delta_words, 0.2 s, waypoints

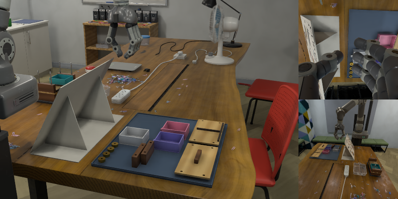R -97 298 1337, 5 100 -2, 95 -5 -32, 18, tips 0 -22 176, 30 19 178, 0 19 178, -30 19 178. Base. Camera 609, 0 35 94, 100 0 0

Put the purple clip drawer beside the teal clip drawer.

R right 32 down 25 near 35 tipaway 0 open 1t500500500i500500500m500500500r500500500 B500500500
